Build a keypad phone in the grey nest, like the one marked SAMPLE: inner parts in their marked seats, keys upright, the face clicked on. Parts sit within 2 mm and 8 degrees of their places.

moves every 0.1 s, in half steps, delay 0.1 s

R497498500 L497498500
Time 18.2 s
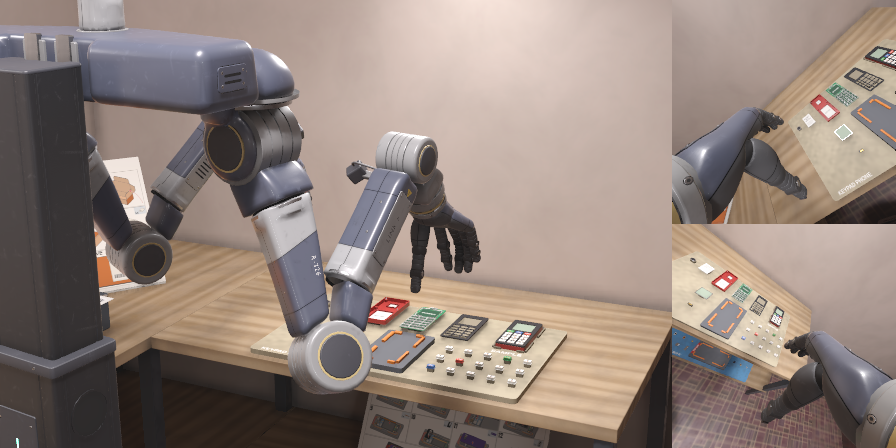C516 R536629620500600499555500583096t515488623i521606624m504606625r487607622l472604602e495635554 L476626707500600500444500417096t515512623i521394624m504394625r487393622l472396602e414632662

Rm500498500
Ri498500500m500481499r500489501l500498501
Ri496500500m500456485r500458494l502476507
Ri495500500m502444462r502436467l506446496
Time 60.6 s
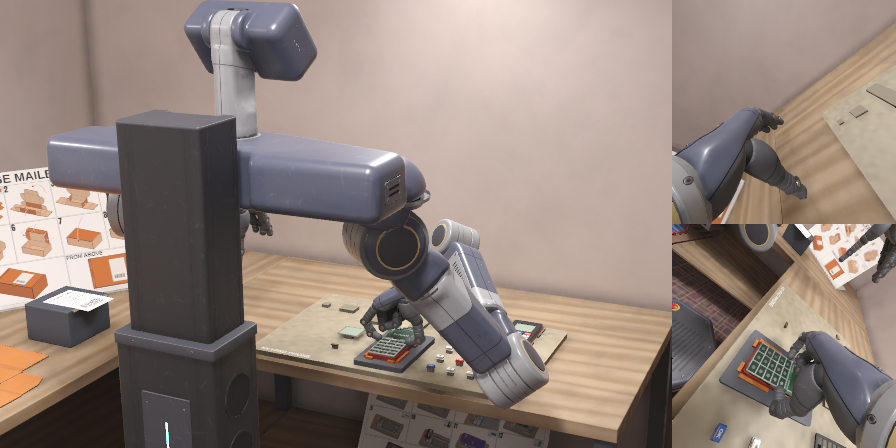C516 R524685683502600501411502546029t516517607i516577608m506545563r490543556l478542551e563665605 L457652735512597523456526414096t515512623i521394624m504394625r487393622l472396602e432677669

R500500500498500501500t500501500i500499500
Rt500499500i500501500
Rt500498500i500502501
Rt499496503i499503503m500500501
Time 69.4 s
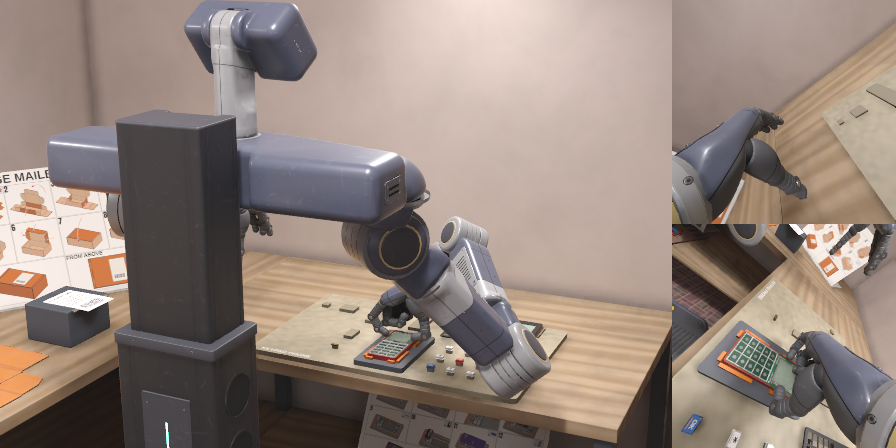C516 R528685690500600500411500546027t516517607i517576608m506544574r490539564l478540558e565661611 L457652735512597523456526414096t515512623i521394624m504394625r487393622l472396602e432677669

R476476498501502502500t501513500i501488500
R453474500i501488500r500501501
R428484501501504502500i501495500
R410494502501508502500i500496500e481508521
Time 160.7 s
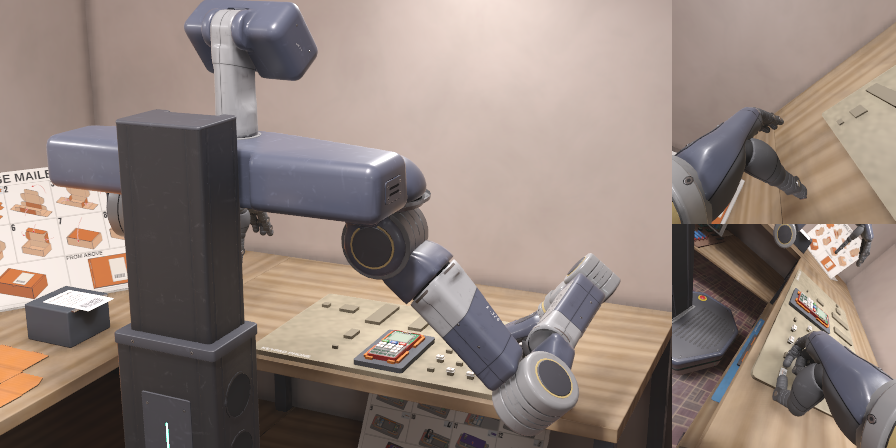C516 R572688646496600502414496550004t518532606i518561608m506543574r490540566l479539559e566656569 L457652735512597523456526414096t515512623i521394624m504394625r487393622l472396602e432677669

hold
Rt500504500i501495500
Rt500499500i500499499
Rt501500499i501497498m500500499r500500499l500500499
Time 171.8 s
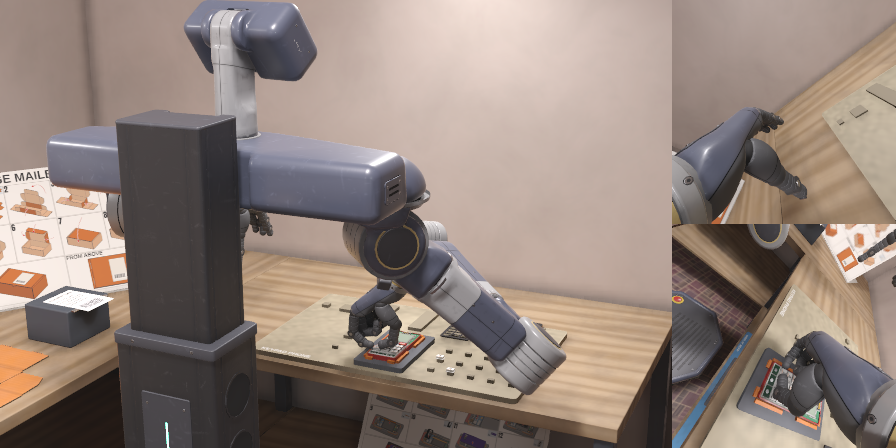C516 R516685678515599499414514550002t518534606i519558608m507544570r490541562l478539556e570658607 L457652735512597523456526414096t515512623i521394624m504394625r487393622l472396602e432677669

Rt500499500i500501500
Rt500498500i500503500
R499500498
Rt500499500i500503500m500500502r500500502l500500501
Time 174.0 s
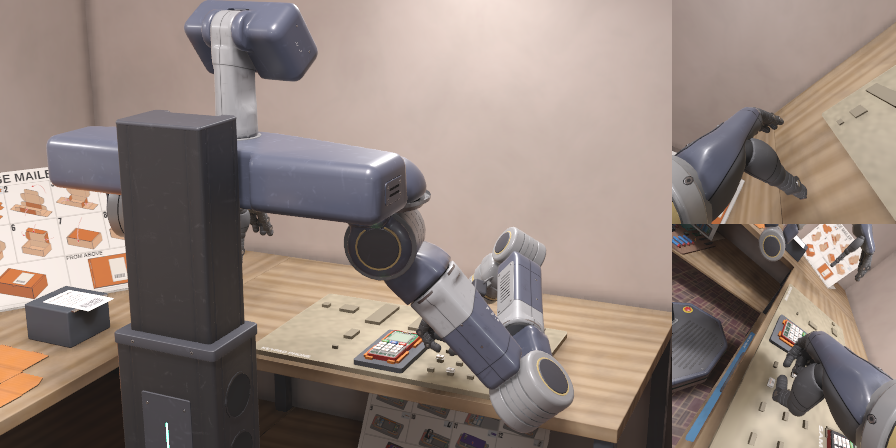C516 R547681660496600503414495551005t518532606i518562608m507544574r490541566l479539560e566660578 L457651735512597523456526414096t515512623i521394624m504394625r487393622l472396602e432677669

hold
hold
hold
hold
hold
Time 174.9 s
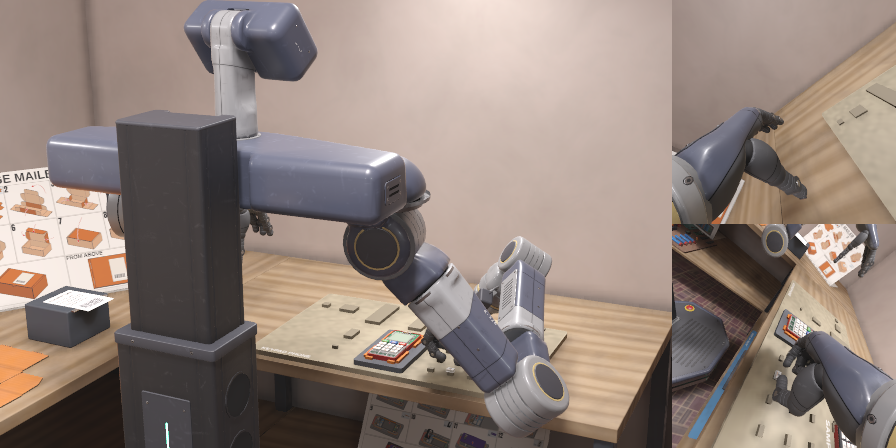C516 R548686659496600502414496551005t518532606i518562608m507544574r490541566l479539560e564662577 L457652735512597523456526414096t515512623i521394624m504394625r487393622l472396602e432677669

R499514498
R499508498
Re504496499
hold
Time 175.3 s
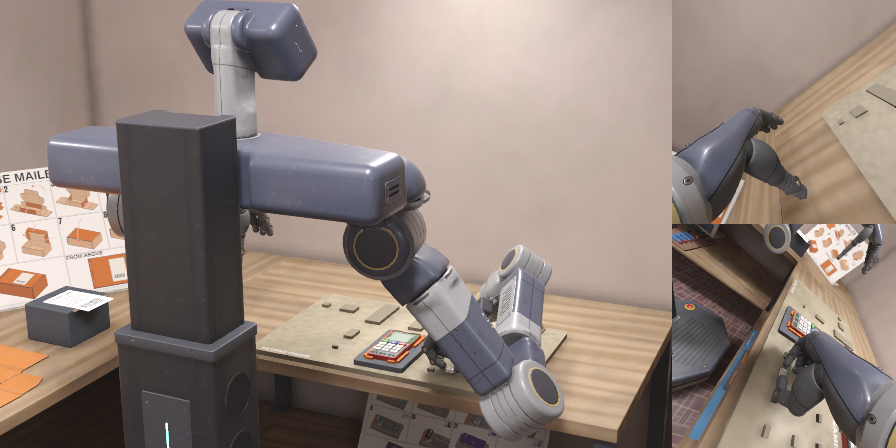C516 R548688659496600502414496551005t518532606i518562608m507544574r490541566l479539560e563662577 L457652735512597523456526414096t515512623i521394624m504394625r487393622l472396602e432677669

hold
Rt500504500i501496500
Rt500505500i501495500
hold
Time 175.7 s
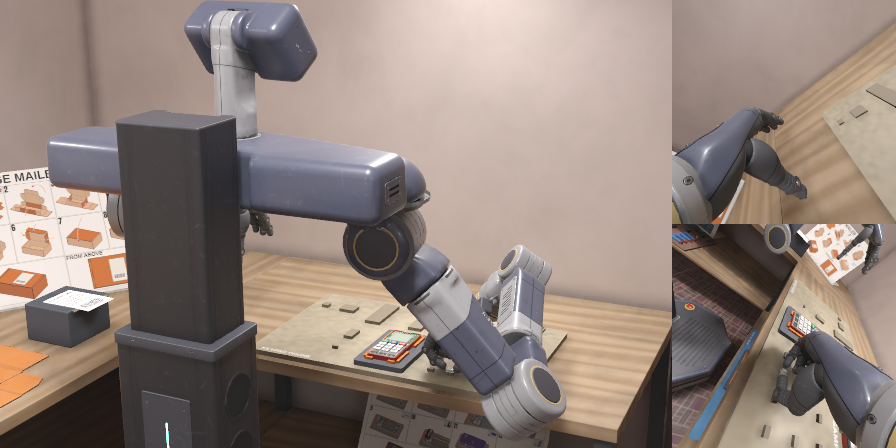C516 R548688659496600502414496551001t518535606i519559608m507544574r490541566l479539560e563662577 L457652735512597523456526414096t515512623i521394624m504394625r487393622l472396602e432677670

Rt500501500i500497500
Rt500500499i500498498m500500499r500500499l500500499
Rm500500497r500500498l500500498
Rt500502498i500497498r500500497l500500497
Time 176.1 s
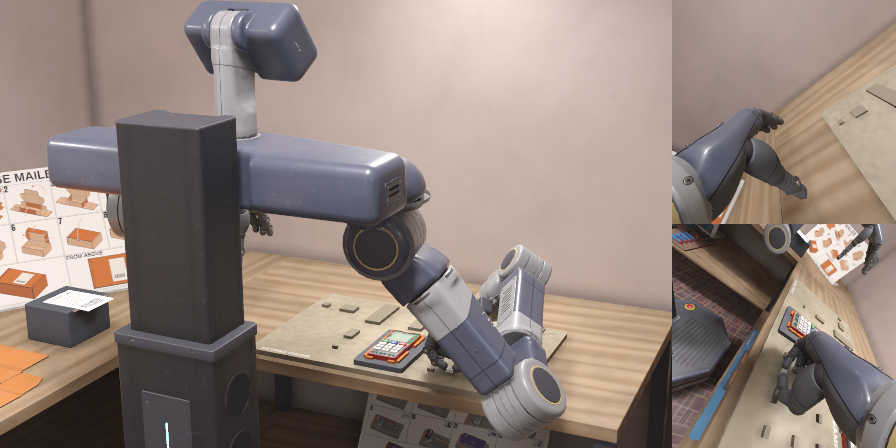C516 R548688659496600502414496550001t518534607i518558608m507544573r490541565l479539559e563662577 L457652735512597523456526414096t515512623i521394624m504394625r487393622l472396602e432677670

Rt500502499m500500497
hold
Rm500500498r499500498l500501499
hold
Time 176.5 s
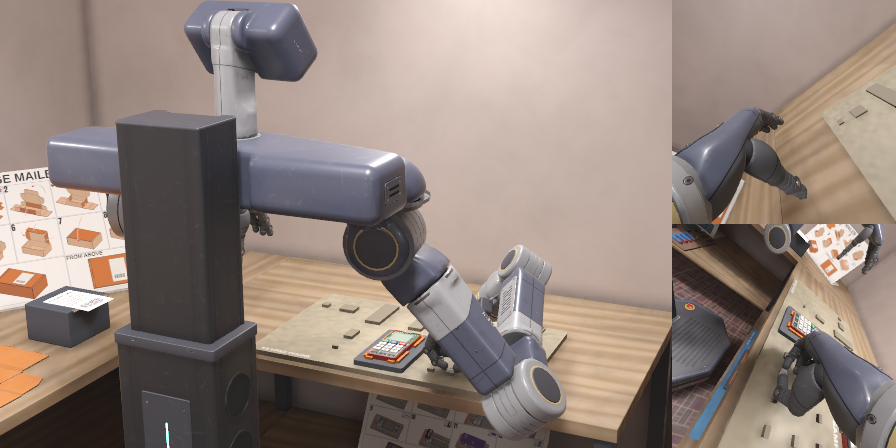C516 R548688659496600502414496550002t518534606i518558608m507544570r490540563l479539557e563662577 L457652735512597523456526414096t515512623i521394624m504394625r487393622l472396602e432677670

R497498500
R497492500
R497484500
R491470502
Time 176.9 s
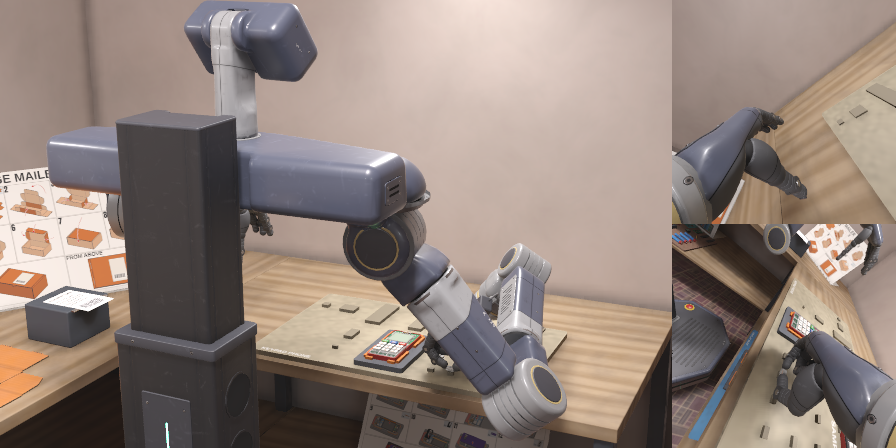C516 R547686659496600502414496550002t518534606i518558608m507544569r490540562l478540556e564661577 L457652735512597523456526414096t515512623i521394624m504394625r487393622l472396602e432677670

R480462507500500497500
R454470522500500490500
R426484535500500483500
R413494540500500480500
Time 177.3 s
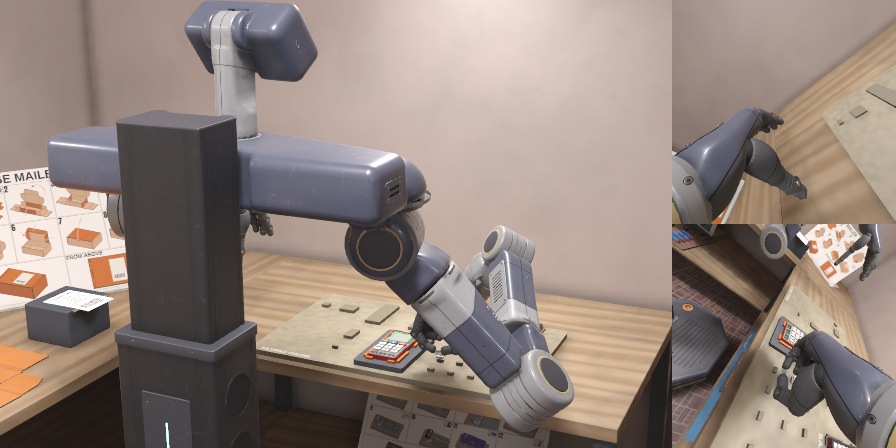C516 R538681664504600502414502550002t518534606i518558608m507544569r490540562l478540556e568660584 L457651735512597523456526414096t515512623i521394624m504394625r487393622l472396602e432677670

R413498537502500479500e518490569
R431500528501502484500e516490558
R456504518501502492500
R477506509502500496500
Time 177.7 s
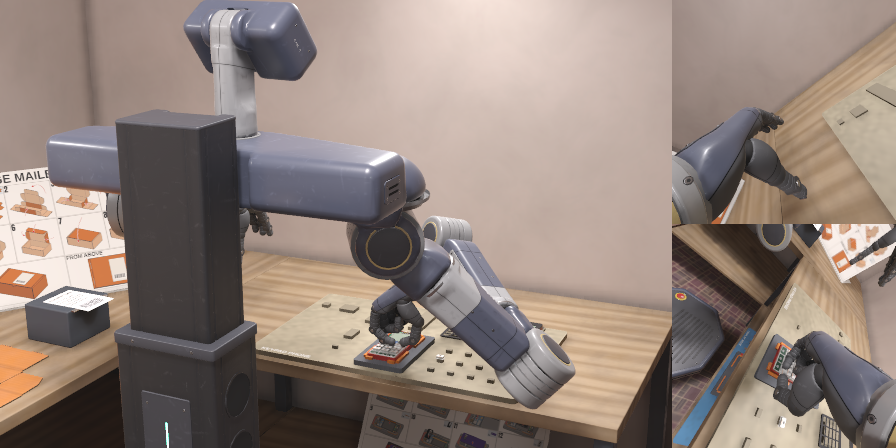C516 R524681671516599502415512551002t518534606i518558608m507544569r490540562l478540556e571658597 L457652735512597523456526414096t515512623i521394624m504394625r487393622l472396602e432677669

R490504503
hold
hold
R499500498
hold
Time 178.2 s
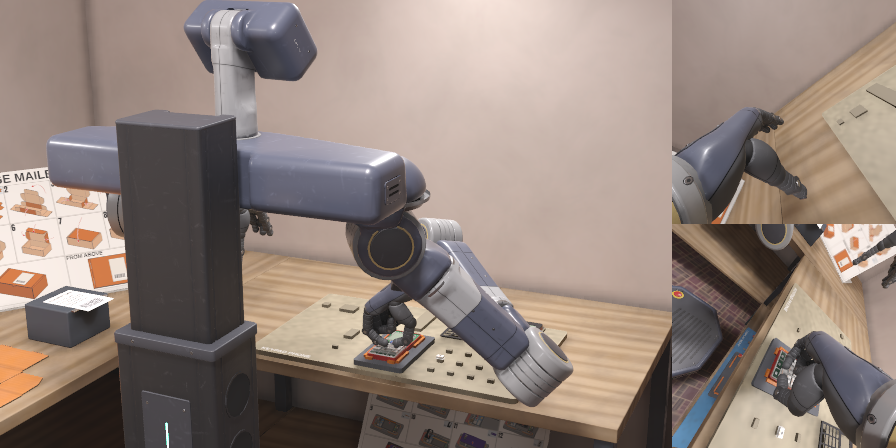C516 R523682671516599503415512551002t518534606i518558608m507544569r490540562l478540556e570659597 L457652735512597523456526414096t515512623i521394624m504394625r487393622l472396602e432677669

hold
R500508497497498500500
R499516496493498500500
R498516497
R497510500
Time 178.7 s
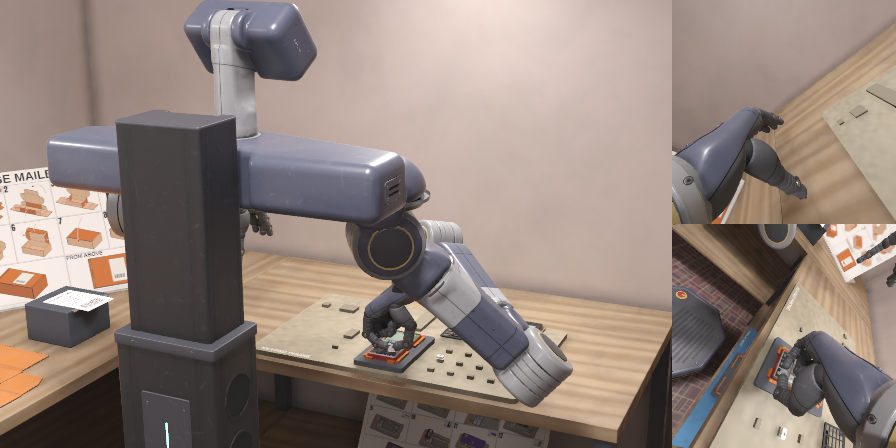C516 R523684671516599500414514550002t518534606i518558608m507544569r490540562l478540556e570659598 L457652735512597523456526414096t515512623i521394624m504394625r487393622l472396602e432677669

R496504498
R495500496i500499500
R495498496t500501500
Rt500499500i500501500
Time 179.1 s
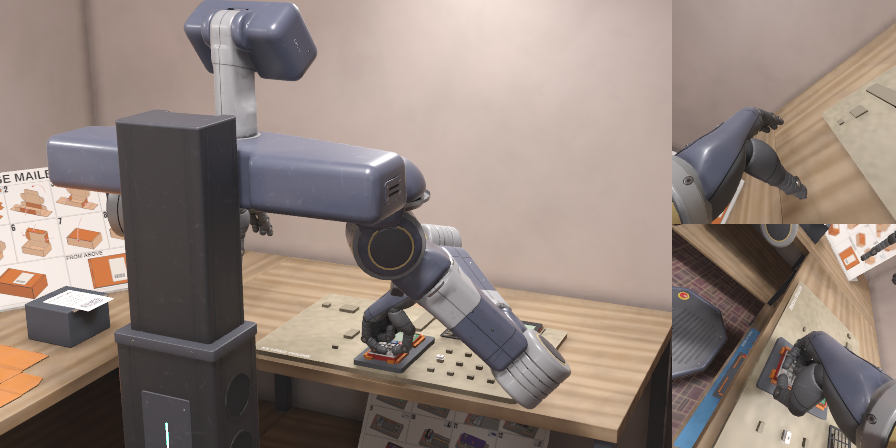C516 R522685671516599500414514550002t518534606i518558608m507544569r490540562l478540556e569659597 L457652735512597523456526414096t515512623i521394624m504394625r487393622l472396602e432677669

Rt500497500i500502500
hold
Rt500499500i500503500m500500502r500500502l500500501
Rt500501500m500500503l500499502
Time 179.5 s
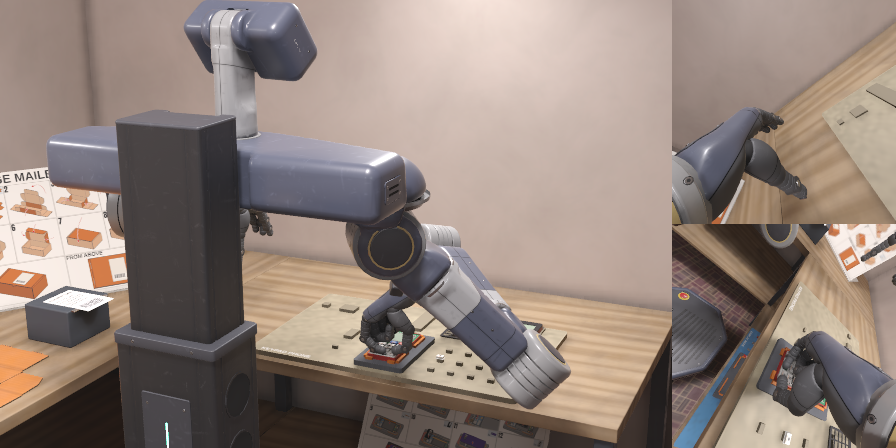C516 R522685671516599500414514550005t518531606i518560608m507544570r490540562l478540556e569659597 L457652735512597523456526414096t515512623i521394624m504394625r487393622l472396602e432677669

hold
Rm500500503r500500502
Rr500500502l501500501
Rl501500501
R499498498
R499490498
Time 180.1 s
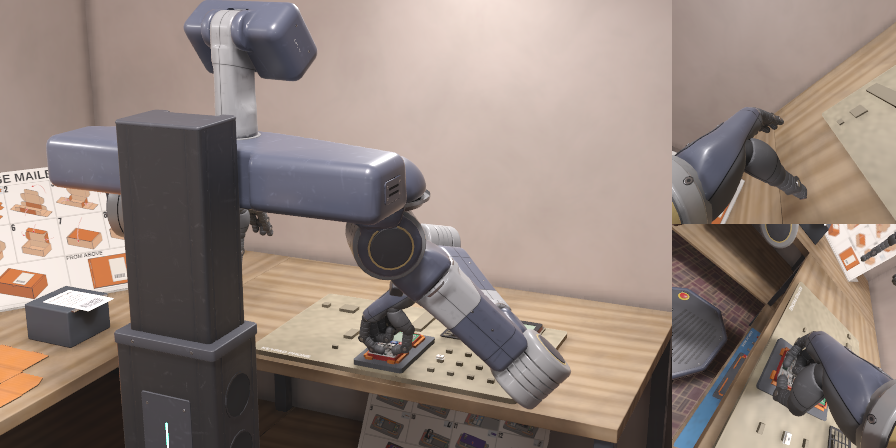C516 R522685671516599500414514550004t518533606i518561608m507544574r490540565l479539559e569659597 L457652735512597523456526414096t515512623i521394624m504394625r487393622l472396602e432677669

R503482498
R527478493501500502500r500500501l500500501
R554480485502500506500
R579488479502500509500
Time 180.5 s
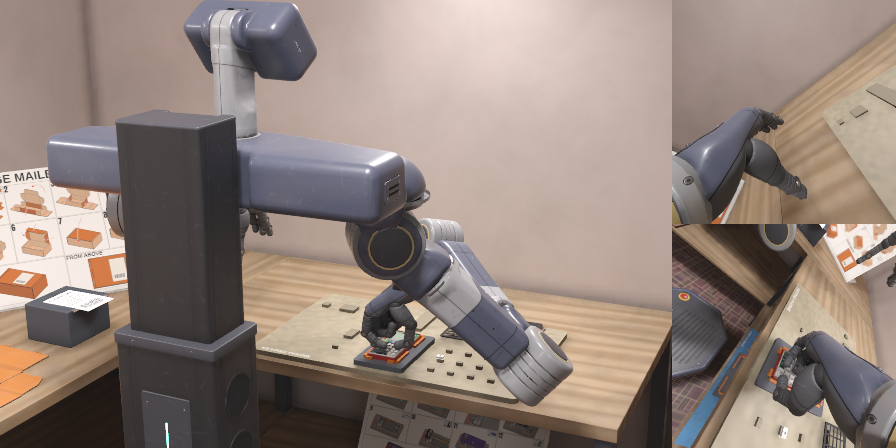C516 R526681670515599500414513550004t518533606i518561608m507544574r490540566l479539559e571658594 L457652735512597523456526414096t515512623i521394624m504394625r487393622l472396602e432677669

R595496474500500510500
R601500472500500510500
R600500473502500509500e503486458
R600500473502500509500e508482467
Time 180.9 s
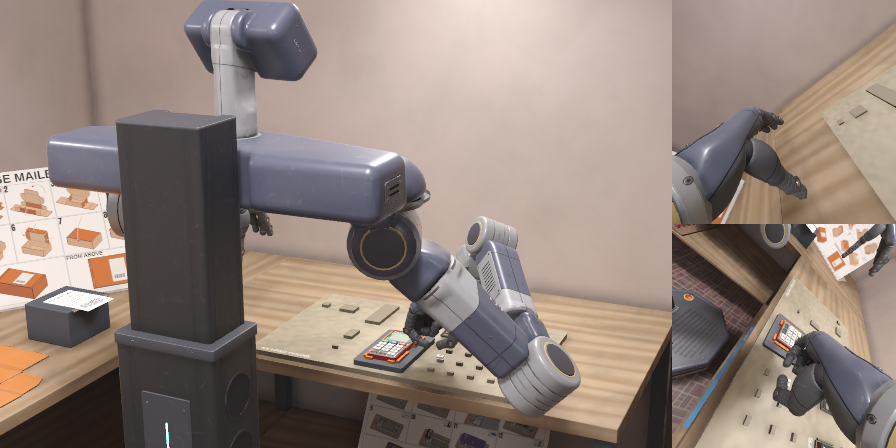C516 R547680664507600501413505550004t518533606i518561608m507544574r490540566l478539560e570657582 L457652735512597523456526414096t515512623i521394624m504394625r487393622l472396602e432677669

R600500473502500509500e511482477
R597500473500500510500e512480486
R591500475500502507500e515478494
R569502482501502504500
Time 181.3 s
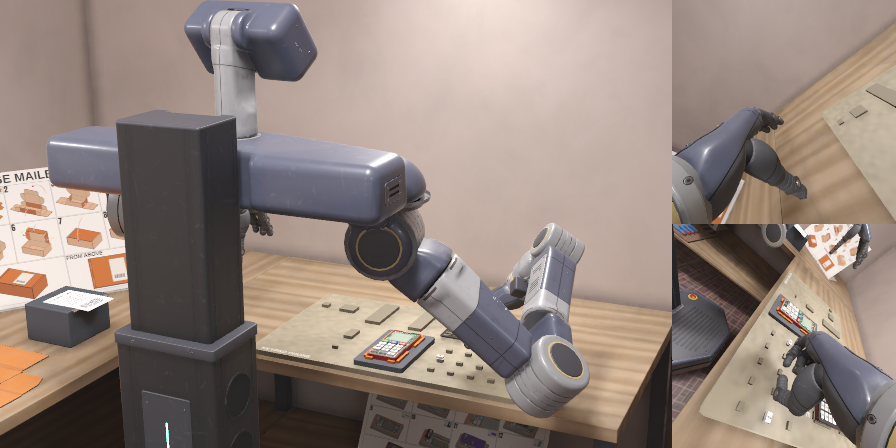C516 R568680659499600502414498550004t518533606i518561608m507544574r490540566l478539560e573652578 L457651735512597523456526414096t515512623i521394624m504394625r487393622l472396602e432677669

R545506487501500504500
R522506493
R508506497
R500504500499500498500
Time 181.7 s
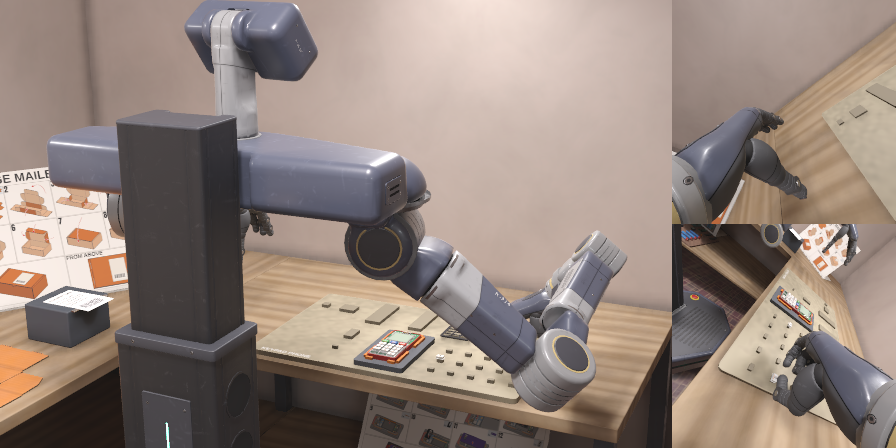C516 R577682657496600503414495550004t518533606i518561608m507544574r490540566l478539560e573652578 L457652735512597523456526414096t515512623i521394624m504394625r487393622l472396602e432677669

hold
hold
hold
hold
R497508500
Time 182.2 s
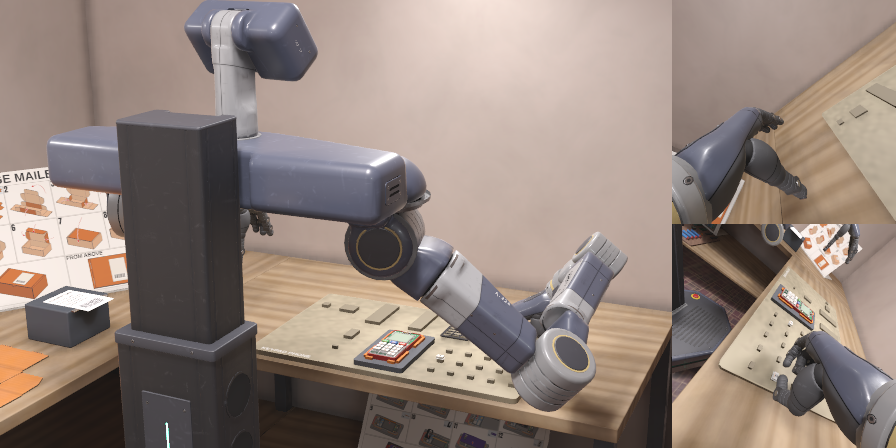C516 R577682657496600502414496550004t518533606i518561608m507544574r490540566l478539560e573651579 L457652735512597523456526414096t515512623i521394624m504394625r487393622l472396602e432677669

R497518500
R498522497
R498522497
R497514500
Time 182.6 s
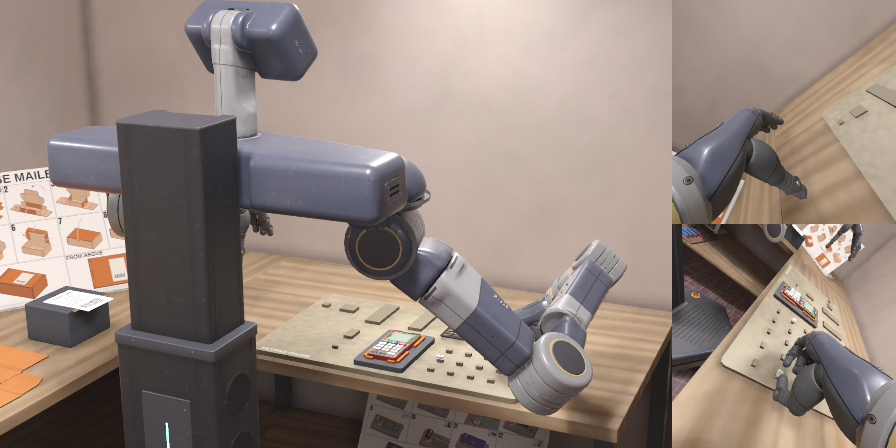C516 R577687656496600502414495550004t518533606i518561608m507544574r490540566l478539560e572653579 L457652735512597523456526414096t515512623i521394624m504394625r487393622l472396602e432677669

R497506500
R497502500
hold
hold
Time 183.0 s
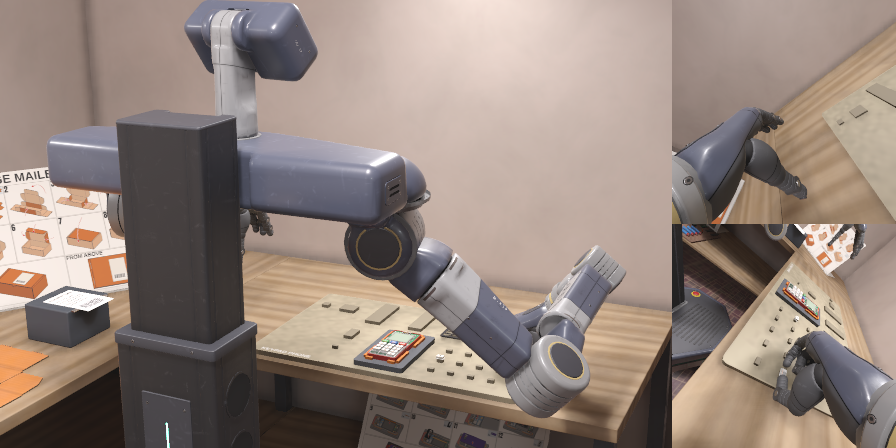C516 R577688657496600502414496550004t518533606i518561608m507544574r490540566l478539560e571654579 L457652735512597523456526414096t515512623i521394624m504394625r487393622l472396602e432677669

Rt500505500i500495500
hold
Ri500495500
Rt500499499i500499499
Rt500500498i500498498m500500499r500500498l501500498
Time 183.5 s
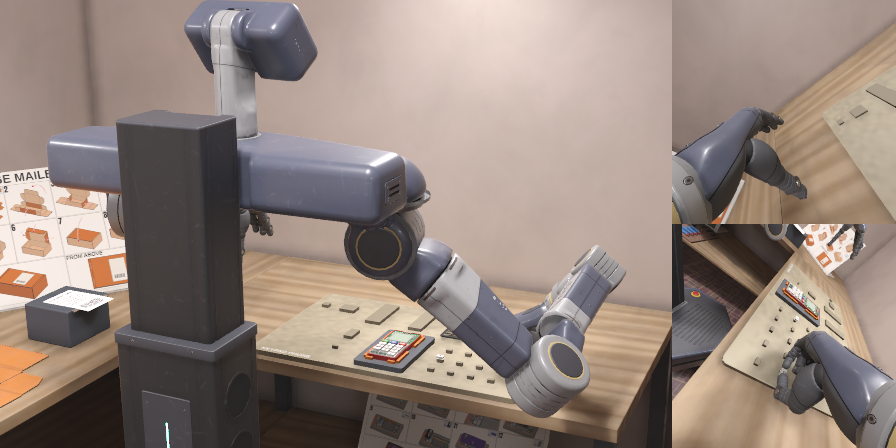C516 R577688657496600502414496550001t517535607i518559609m507544574r490540566l478539560e572654579 L457651735512597523456526414096t515512623i521394624m504394625r487393622l472396602e432677669

Rm500500497r500500497
Rt500502499i500498499l501500497
Rm500500497r500500497
Rr500501498l500501498
